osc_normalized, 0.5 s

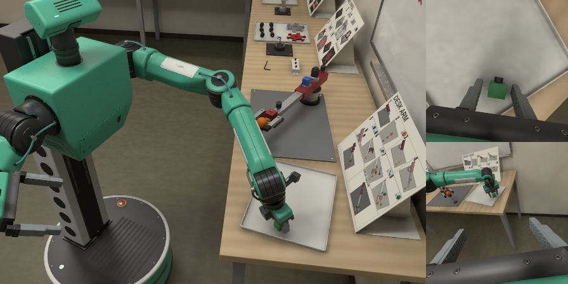R 404 -416 348, 62 65 -44, 67 -73 -12, 110. L 774 24 27, 18 25 -95, 82 -57 0, 50. Base. Camera 930 -722 938, -36 69 -63, 88 47 1

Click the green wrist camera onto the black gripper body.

[0.000, 0.000, 0.000, 0.000, 0.000, 0.000, -1.00, 0.000, 0.000, -0.001, -0.004, -0.006, -0.001, 1.00, 0.000, 0.000, 0.000]
